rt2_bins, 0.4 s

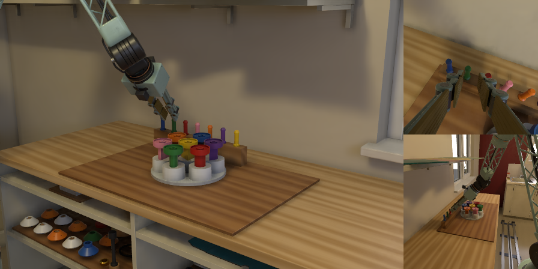R 642 -355 1033, 69 17 -70, 25 -97 1, 32. Base. Camera -573 -1493 1423, 75 61 -27, 63 -78 0

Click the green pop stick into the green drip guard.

0 134 133 120 128 128 128 208 128 128 128
